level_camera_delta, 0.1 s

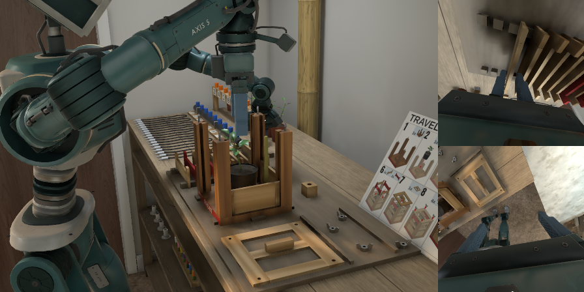R 25 242 833, -1 100 0, 3 0 -100, 110. L 109 545 1556, -8 97 24, -94 0 -33, 22. Base. Camera 638, -1 33 94, 100 4 0

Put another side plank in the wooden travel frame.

R500500500 L499513500 B500500500
